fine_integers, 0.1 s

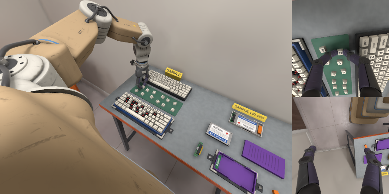R 326 -426 220, 0 0 -100, 0 100 0, 126, tips 0 -74 146, 0 74 147. L 425 480 20, 1 0 -100, 99 12 0, 11, tips 0 14 147, 0 -14 147. Base. Head 48 50. Camera 70 57 571, 43 48 -77, 74 -67 0
32640,-42566,22019,-13,-31398,-8,12610,0,-7438,14612,0,7363,14674,42486,47984,1958,20746,23513,20,1114,0,1394,14696,0,-1380,14720,0,0,0,8369,8742

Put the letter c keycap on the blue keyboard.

32639,-42556,22021,-14,-31407,-8,12610,0,-7436,14613,0,7360,14675,42346,47924,2758,20757,23524,-9,0,0,1211,14582,0,-1092,14601,-3,0,2,8350,8732
